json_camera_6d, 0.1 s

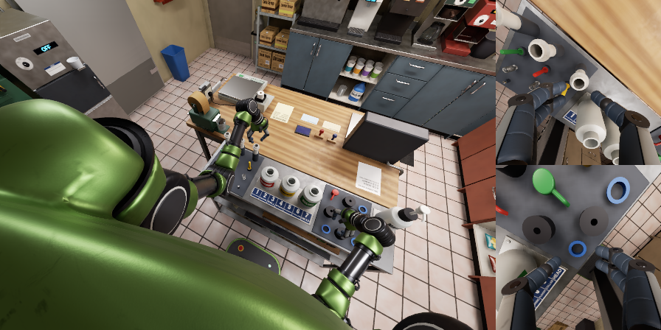R 430 288 791, 0 53 85, 22 83 -52, 50, tips 0 -34 146, 12 33 147, -12 33 147. L 51 -144 929, -6 51 86, 99 -6 11, 36, tips 0 27 146, 12 -26 147, -12 -26 147. Base. Camera 933, 0 -51 -86
{"right": {"position": [0.430, 0.288, 0.791], "rotation": [0.975, -0.189, 0.113, 0.220, 0.827, -0.517], "gripper": 0.050, "thumb": [0.000, -0.034, 0.146], "index": [0.012, 0.033, 0.147], "middle": [-0.012, 0.033, 0.147]}, "left": {"position": [0.051, -0.144, 0.929], "rotation": [-0.108, -0.858, 0.502, 0.992, -0.063, 0.107], "gripper": 0.036, "thumb": [0.000, 0.027, 0.146], "index": [0.012, -0.026, 0.147], "middle": [-0.012, -0.026, 0.147]}, "base": [0.000, 0.000, 0.000]}

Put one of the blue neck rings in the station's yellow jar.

{"right": {"position": [0.408, 0.301, 0.813], "rotation": [0.983, -0.159, 0.094, 0.185, 0.835, -0.519], "gripper": 0.051, "thumb": [0.000, -0.035, 0.146], "index": [0.012, 0.034, 0.147], "middle": [-0.012, 0.034, 0.147]}, "left": {"position": [0.051, -0.144, 0.929], "rotation": [-0.109, -0.857, 0.504, 0.992, -0.062, 0.108], "gripper": 0.037, "thumb": [0.000, 0.027, 0.146], "index": [0.012, -0.027, 0.147], "middle": [-0.012, -0.027, 0.147]}, "base": [0.000, 0.000, 0.000]}
